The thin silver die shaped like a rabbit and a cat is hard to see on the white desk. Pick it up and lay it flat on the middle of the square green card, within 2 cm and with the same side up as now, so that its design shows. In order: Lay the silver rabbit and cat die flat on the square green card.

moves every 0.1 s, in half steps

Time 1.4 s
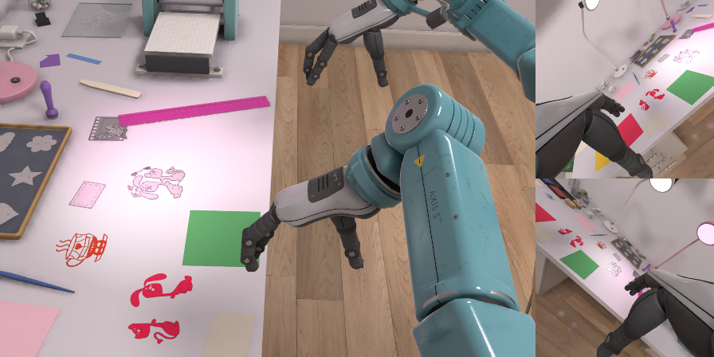C540 R538630469500600500400500504096t515488623i521606624m504606625e600620518 L517629370500600500600500496096t515512623i521394624m504394625e547595297

hold
Rm500498500
Ri498500500m500481499
Ri496500500m500456485
Ri495500500m501445462
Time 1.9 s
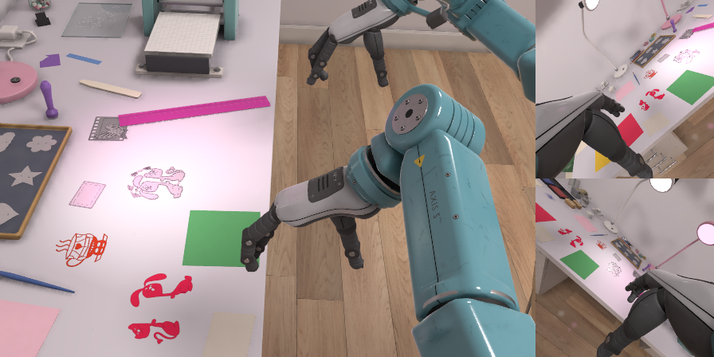C540 R538630469500600500400500504086t515488623i518605624m504572617e600620518 L517629370500600500600500496096t515512623i521394624m504394625e547595297

Rm502459456
Ri498500500m502482469
Rm501496487
Rm500499494
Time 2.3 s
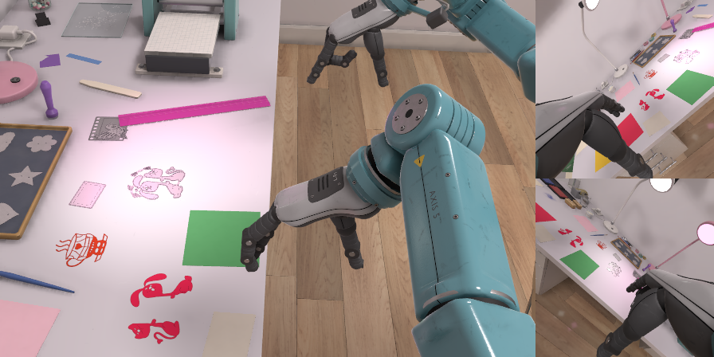C540 R538630469500600500400500504072t515488623i516605624m506544579e600620518 L517629370500600500600500496096t515512623i521394624m504394625e547595297

Ri499499500m500500495
R491504500500506500500t500506501i499494501
R477512498498514501500t500511501i500489501
R461520496498524501500t500512501i500486498
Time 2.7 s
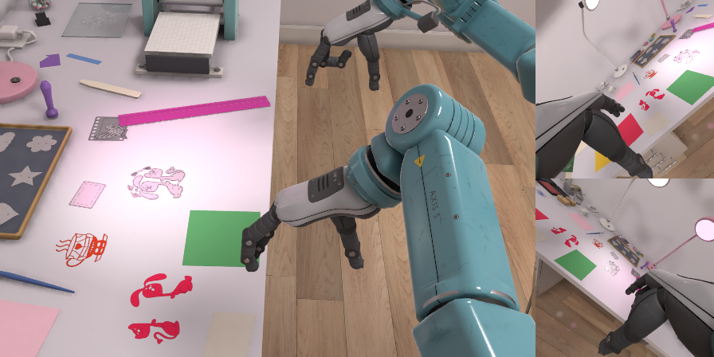C540 R535632469500600499401500511059t515496624i515596625m506544574e597621517 L517629370500600500600500496096t515512623i521394624m504394625e547595297

R449524495499532503500t500511499i500487493
R445526495499536503500t500511493i500487485e448510478
R444528493499536503500t500512485i501490485e452502478
R443526496497536504500t500511484i500497492e453498476
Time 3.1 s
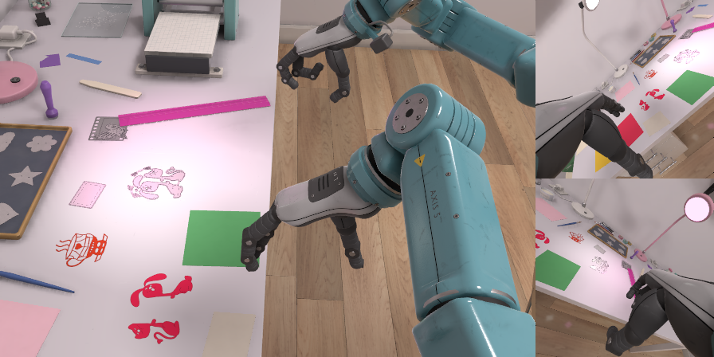C540 R523637468498600498407499536034t516512614i516579609m506544574e586624512 L517629370500600500600500496096t515512623i521394624m504394625e547595297

R442526494497536504500t500504491i501498496e456494476
R442526494499536503500t499501498i500499499e455488475
R442524494499536503500t500503500i501496498m500500499e457488474
R440524495497536504500t500501499i500499500m500499500e455490470
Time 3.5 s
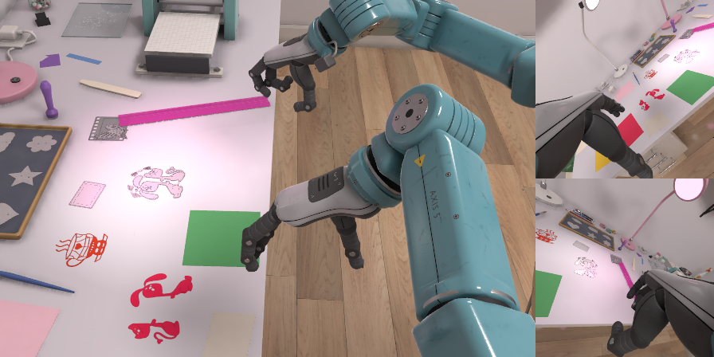C540 R510643467496600497420499560029t515516609i516576607m506544574e576622507 L517629370500600500600500496096t515512623i521394624m504394625e547595297

R440524495497536504500t501501498i500501500m500500501e456492468
R442524494500536504500m500500501e457490465
R442522494500536504500e457488460
R442522494497536504500e455486457
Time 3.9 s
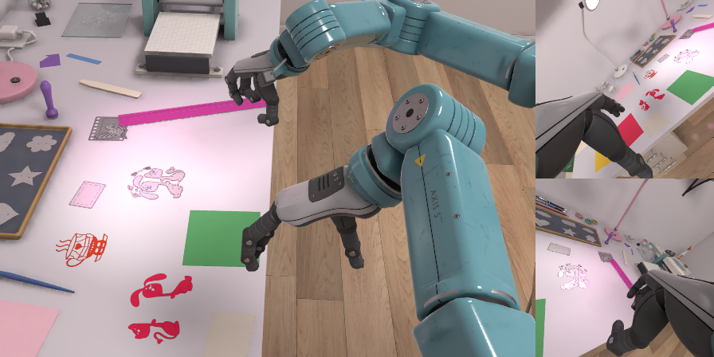C540 R497648466493600498439498579030t516516607i516578607m506544575e566620499 L517629370500600500600500496096t515512623i521394624m504394625e547595297

R440524495497536504500e456486454
R440522495499536503500e456494448
R442520494499536503500e457500441
R440520495497536504500
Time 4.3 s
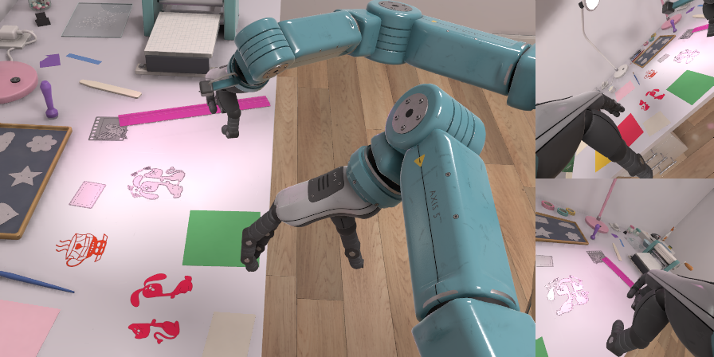C540 R484652465492600498463499593030t516516607i516578607m506544575e556618488 L517629370500600500600500496096t515512623i521394624m504394625e547595297

R439520493497536504500
R439520493497536504500
R438518494500536504500
R445516495500532504500
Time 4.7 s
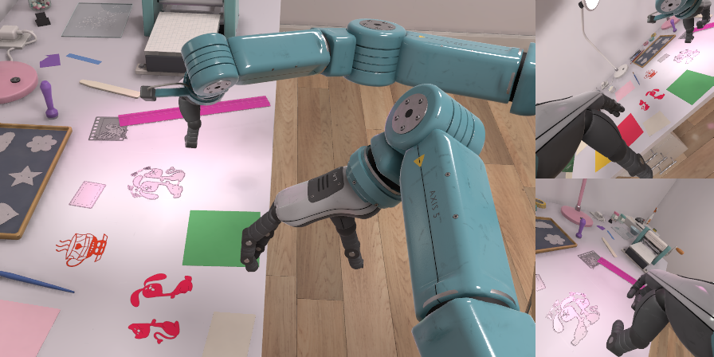C540 R471656464489599499489499599030t516516607i516578607m506544575e547618470 L517630370500600500600500496096t515512623i521394624m504394625e547595297

R455512494499526503500
R471508496499516503500
hold
hold
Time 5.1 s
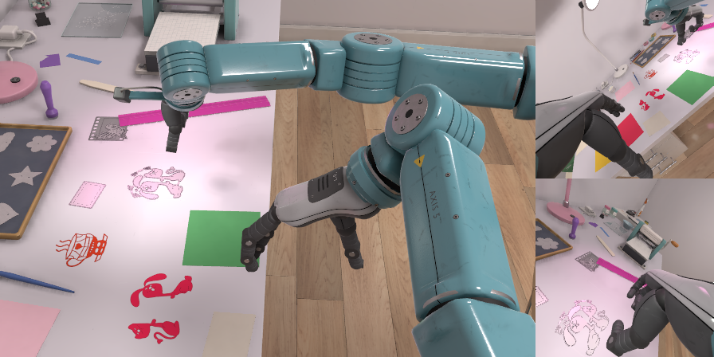C540 R466658463488599500499500600030t516516607i516578607m506544575e543616455 L517629370500600500600500496096t515512623i521394624m504394625e547595297

hold
hold
R498508501e496512502 L498508501e492522502
R498526501499500498500e492540506 L498522501e477558508
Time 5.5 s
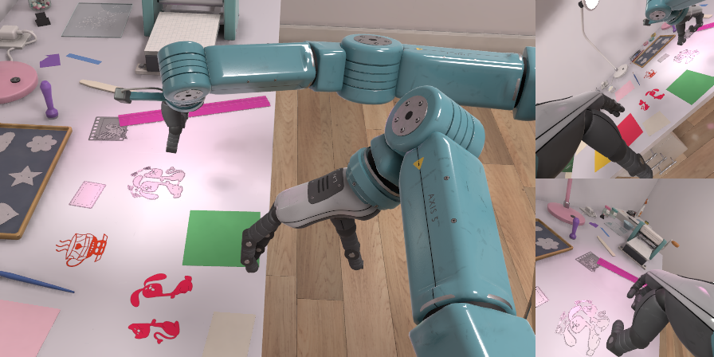C540 R466659463488599500499500600030t516516607i516578607m506544575e543617455 L517631370500600500600500496096t515512623i521394624m504394625e546597297

R497546499e486570513 L496540500499500498500e467588513
R496556500e485586516 L496552500e465598514
R498550501e487584515 L498550501e467592515
R500540500e488576512 L500542500e472578515
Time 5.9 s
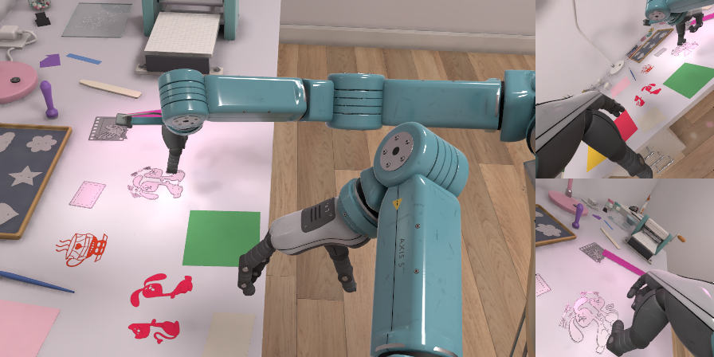C540 R466670463489599500499500600030t516516607i516578607m506544575e541634458 L516641370501600500600499496096t515512623i521394624m504394625e539617300

R500536500e487572510 L502538499e474568515
R501532502e488552526 L503534501e476552511
R503522501e487526539 L503524501e478532506
R504504500501500502500e490502531 L504506500501500502500
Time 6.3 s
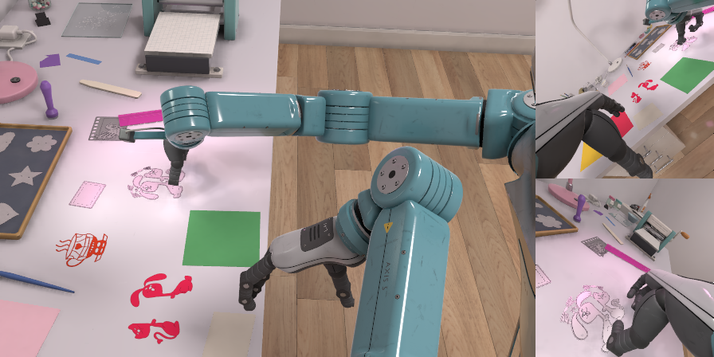C540 R466676464488599500499500600030t516516607i516578607m506544575e538645464 L516648370500600500600500496096t515512623i521394624m504394625e534628302

hold
hold
hold
hold
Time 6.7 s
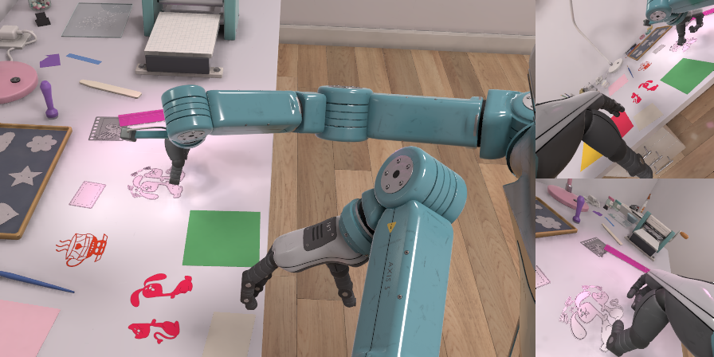C540 R466675464488599500499500600030t516516607i516578607m506544575e538644465 L516647370500600501600500496096t515512623i521394624m504394625e534628302

R479506499
R463510495
R466520494499500498500
R479528499
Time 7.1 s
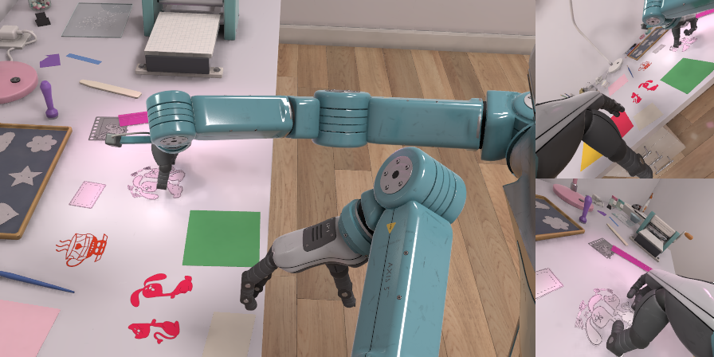C540 R460679463489599499499500600030t516516607i516578607m506544575e536642458 L517647370500600501600500496096t515512623i521394624m504394625e534628302

R489524501
R496516500
R500512500
R500510500
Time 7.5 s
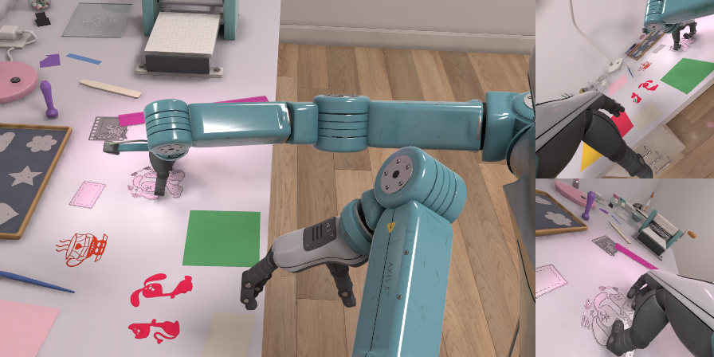C540 R459682463488599499499500600030t516516607i516578607m506544575e536643456 L517647370500600501600500496096t515512623i521394624m504394625e534628302

hold
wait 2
Rt501506499i501495500
hold
R501506502i500495500
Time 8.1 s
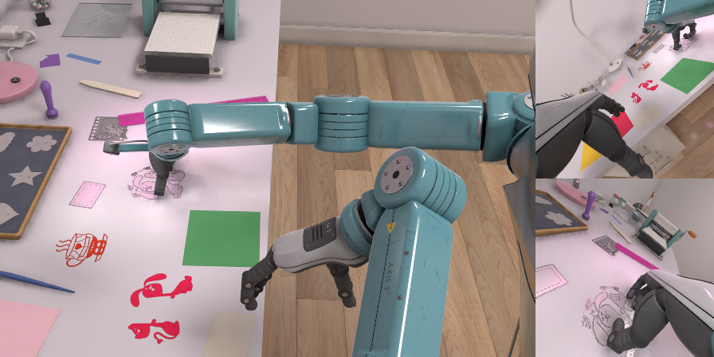C540 R459682463488599499499501600024t517520606i517575607m506544575e536643456 L517647370500600501600500496096t515512623i521394624m504394625e534628302

Rt500503500i500495500
Ri500495500
Rt499498500i500499500m500500499
Rt499501499i500497499m500500497
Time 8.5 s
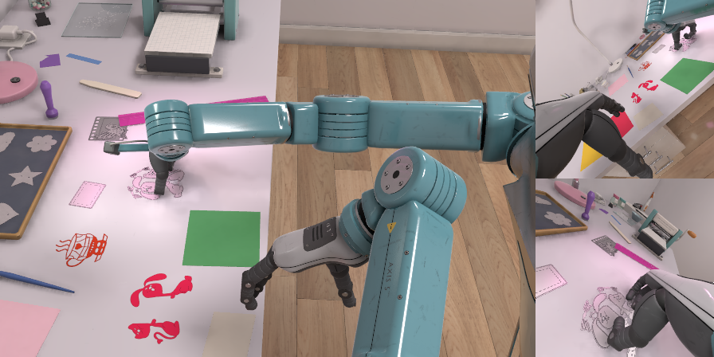C540 R459682463488599500499500600022t517521606i517572608m506544575e536643456 L517647370500600501600500496096t515512623i521394624m504394625e534628302

hold
Rt500503499i500497499m500500497
Ri501496499m500500497
Rm500500497
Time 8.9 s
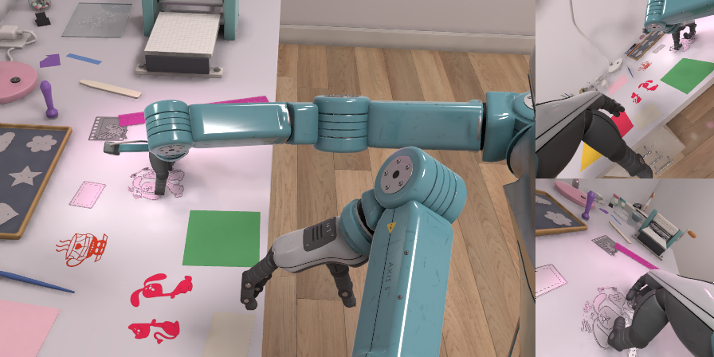C540 R459682463488599500499500600022t516521606i517572607m506544570e536643456 L517647370500600501600500496096t515512623i521394624m504394625e534628302

Rm500500497
hold
R500500500m500500497
R500492500
R500484500
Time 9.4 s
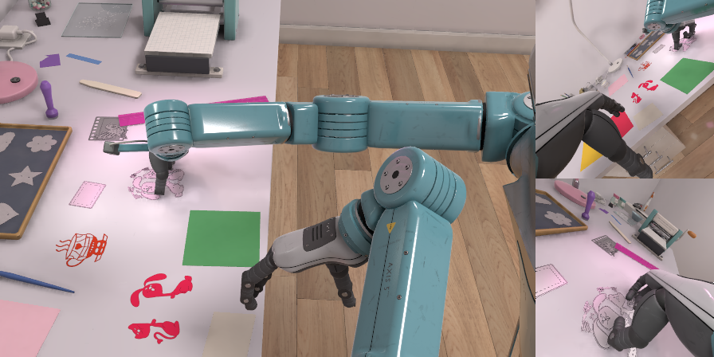C540 R459681463489599500499500600022t516521606i517572607m506544566e536643456 L516647370500600501600500496096t515512623i521394624m504394625e534628302

R502476499m500501498
R500472500
R500468500
R500474500
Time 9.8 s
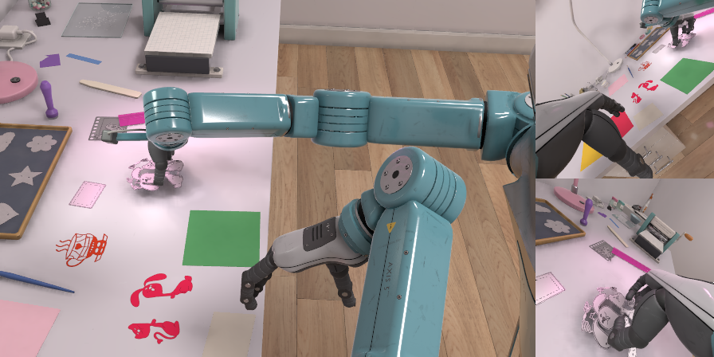C540 R460676463488599499499500600023t516521606i517572608m506545564e535640456 L517647370500600501600500496096t515512623i521394624m504394625e534628302

R500486500
hold
hold
R520496477
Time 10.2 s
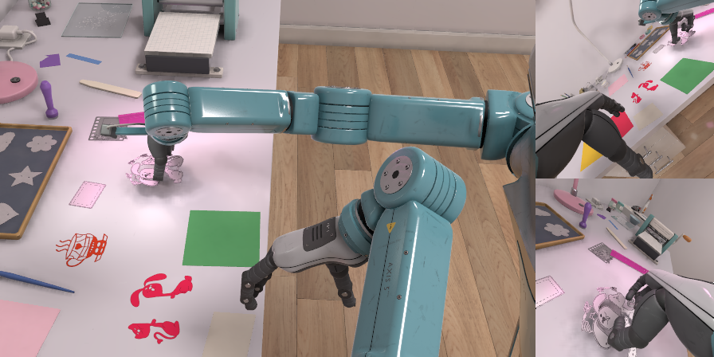C540 R460674463489599499499500600023t516521606i517572608m506545564e535639455 L517647370500600501600500496096t515512623i521394624m504394625e534628302

R540490457e506510537
R546490452501500502500e509480547
R546496456e508456540
R547498458t501503500i500496499e506452528
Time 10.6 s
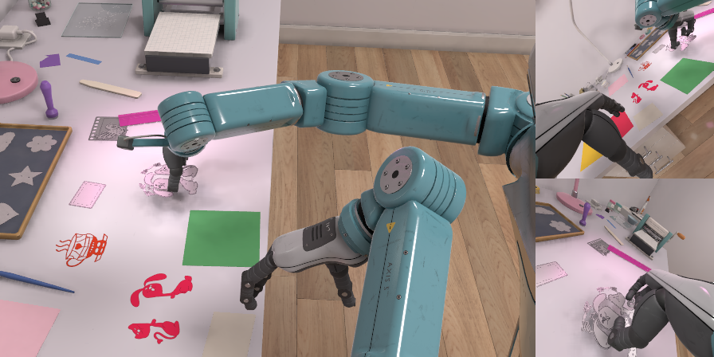C540 R468672453487599500499499600023t516521606i517572608m506545564e537636463 L517647370500600501600500496096t515512623i521394624m504394625e534628302

R553500449e506452517
R564504435e506450508
R573508429e504456500
R573512429e502464490
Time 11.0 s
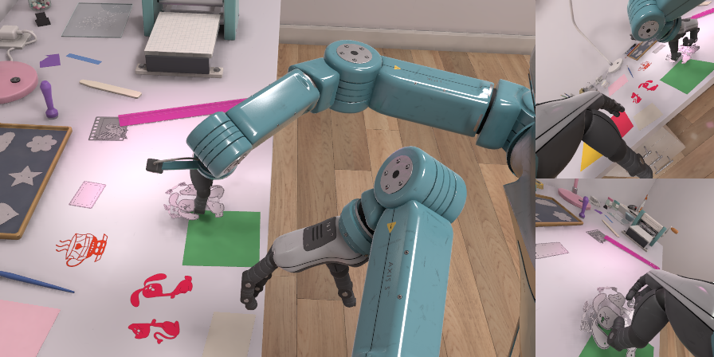C540 R481673440487599500499499600023t517521607i517572607m506545564e538626466 L517647370500600501600500496096t515512623i521394624m504394625e534628302

R561520441e500474485
R545528455e500482485
R528530474e499490487
R510526489e498496492
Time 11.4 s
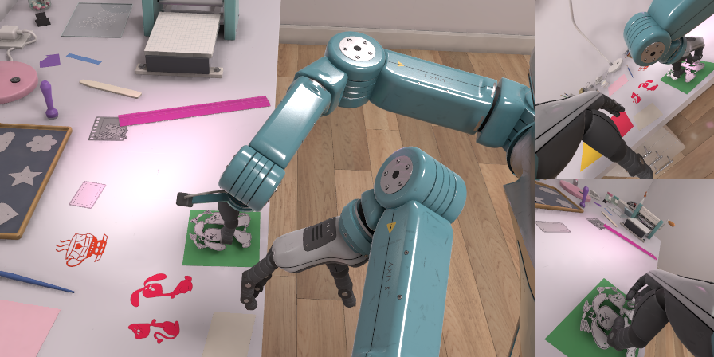C540 R491678430487599500499500600023t517521607i517572607m506545564e538622463 L517647370500600501600500496096t515512623i521394624m504394625e534628302

R502518499e498498496
R500512500e501492497
R500506500
hold
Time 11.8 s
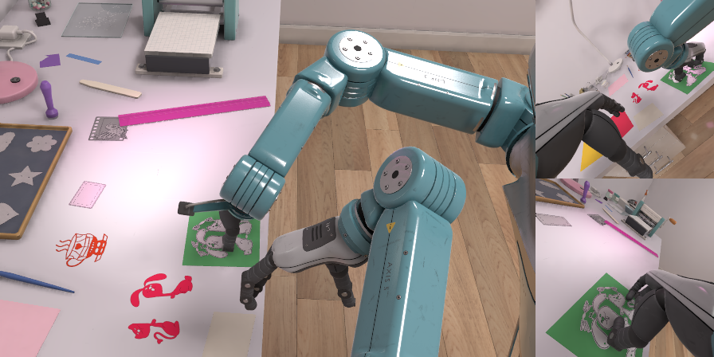C540 R491681430488599500499500600023t517521607i517572607m506545564e538621462 L517647370500600501600500496096t515512623i521394624m504394625e534628302

hold
hold
Rt500503499
Rt500501500i500499500
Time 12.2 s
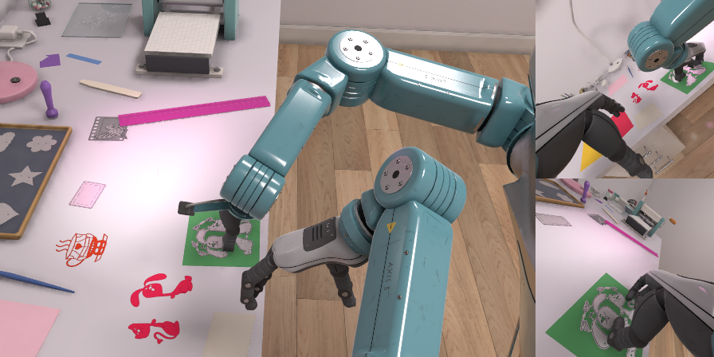C540 R491681430488599500499500600023t517521607i517572608m506545564e538621462 L517647370500600501600500496096t515512623i521394624m504394625e534628302

Rt500499500i500501500
hold
Rt500498500i500502500
Rt499496500i499505500m500499504
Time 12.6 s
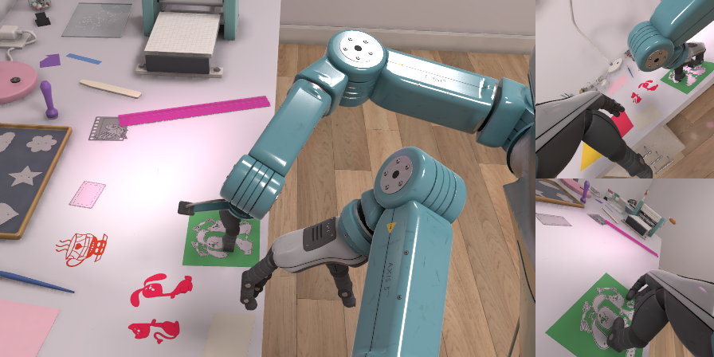C540 R491681430488599500499500600025t517519607i517574608m506545564e538621462 L517647370500600501600500496096t515512623i521394624m504394625e534628302

Rt499496500m500499507
Rm500499507
Rm500500505
Rm500500503
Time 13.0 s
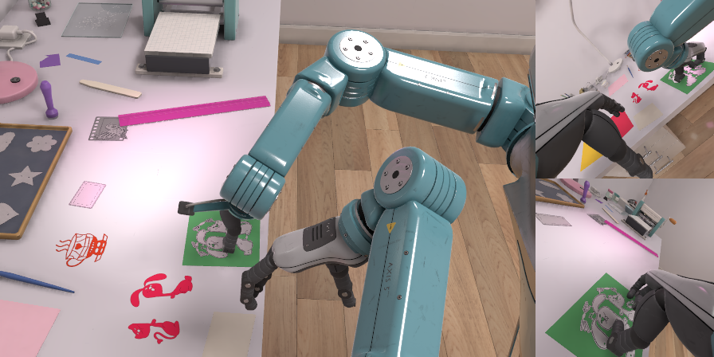C540 R491681430488599500499500600030t516516607i516577608m506544573e538621462 L517647370500600501600500496096t515512623i521394624m504394625e534628302

Rm500500502
hold
Rm500500501
Rt500499501i500501501
R500492500t499494508i499507509
R500482500e504482498
R501466502e509458496
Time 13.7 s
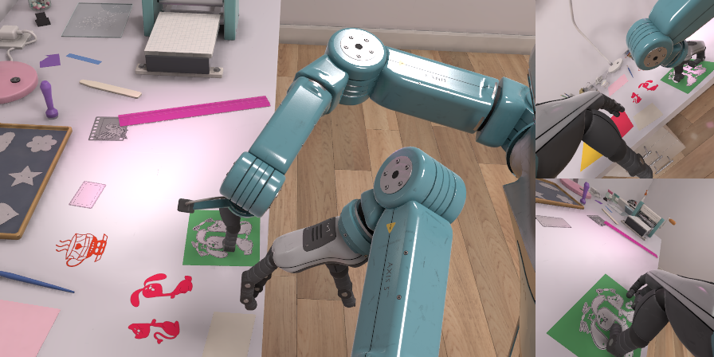C540 R491679430488599500499500600037t515511613i515584615m506543574e538620462 L516647370500600501600500496096t515512623i521394624m504394625e534628302

R504450503t500498502e515440495
R511432508e523426498
R521420517e534416506 Le500498500
R533420529e541422521
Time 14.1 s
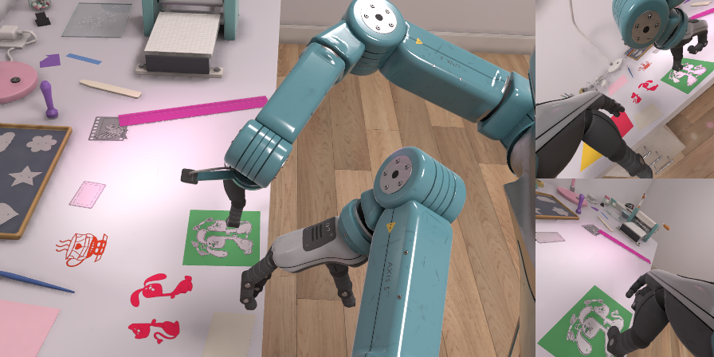C540 R493666432487599500499500600040t515509615i515585616m506543574e543604462 L517647370500600501600500496096t515512623i521394624m504394625e534628302

R545430539
R548444542
R544460537
R529480524
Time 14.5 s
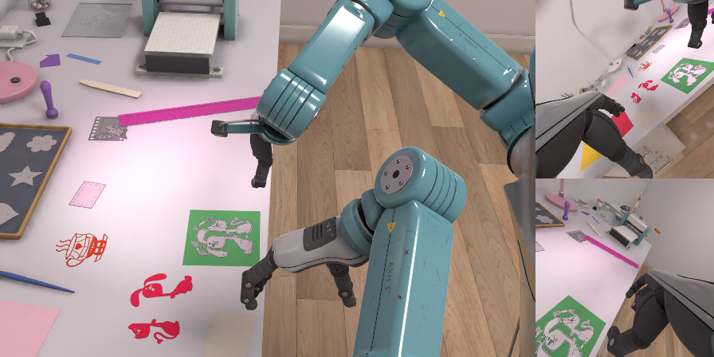C540 R503653440487599500499500600040t515509615i515585616m506543574e551595471 L517647370500600501600500496096t515512623i521394624m504394625e534628302

hold
hold
hold
R500500500
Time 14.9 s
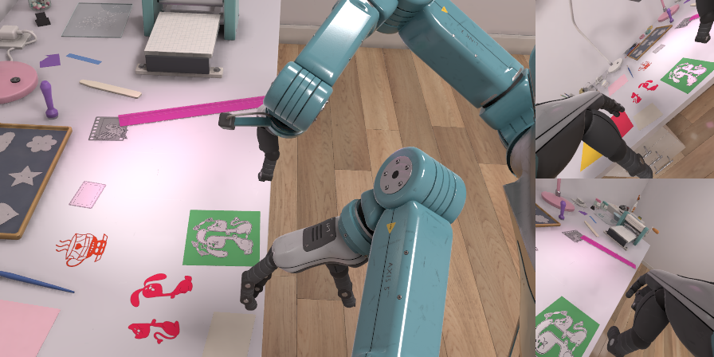C540 R504652441488599500499500600040t515509615i515585616m506543574e552595473 L517647370500600501600500496096t515512623i521394624m504394625e534628302

hold
hold
hold
hold
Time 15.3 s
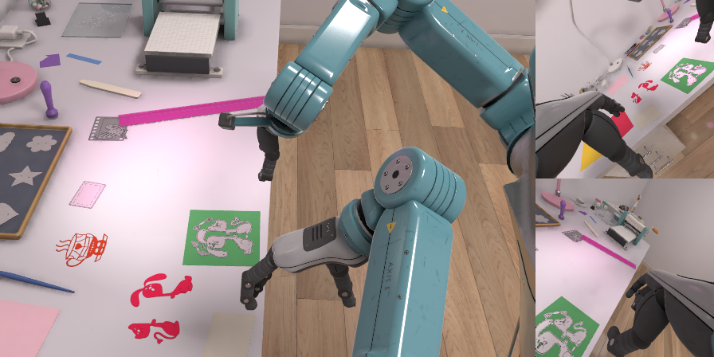C540 R505652441488599500499500600040t515509615i515585616m506543574e552595473 L517647370500600501600500496096t515512623i521394624m504394625e534628302

hold
hold
hold
hold
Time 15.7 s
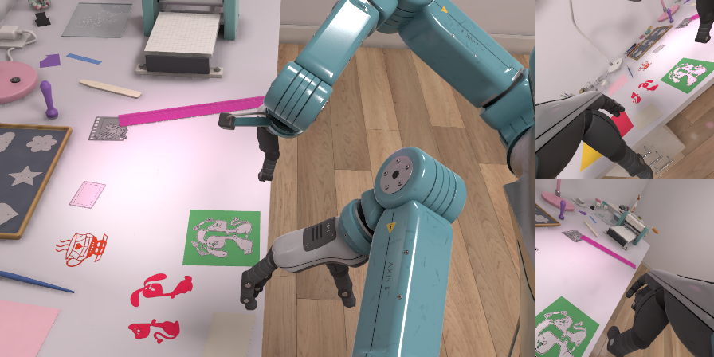C540 R505652441488599500499500600040t515509615i515585616m506543574e552595473 L517647370500600501600500496096t515512623i521394624m504394625e534628302

done
